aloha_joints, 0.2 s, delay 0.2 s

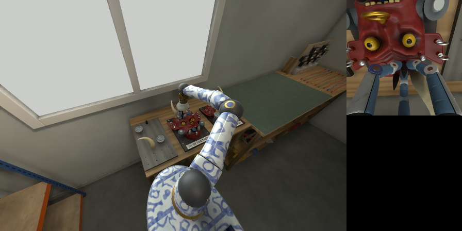R joints -110 -68 -106 87 -67 76 -40, 522 -254 951, 0 0 -100, 62 79 0, 10, tips 0 -14 145, 12 7 146, -11 6 146. Torso joints 586. Base. Camera 10 112 1611, 60 -34 -72, -49 -87 0
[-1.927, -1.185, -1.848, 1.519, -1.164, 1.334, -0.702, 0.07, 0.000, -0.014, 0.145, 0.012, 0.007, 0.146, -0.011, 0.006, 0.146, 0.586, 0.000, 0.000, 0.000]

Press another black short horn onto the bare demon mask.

[-1.927, -1.185, -1.849, 1.520, -1.164, 1.333, -0.701, 0.14, 0.000, -0.018, 0.145, 0.015, 0.009, 0.145, -0.015, 0.008, 0.145, 0.586, 0.000, 0.000, 0.000]
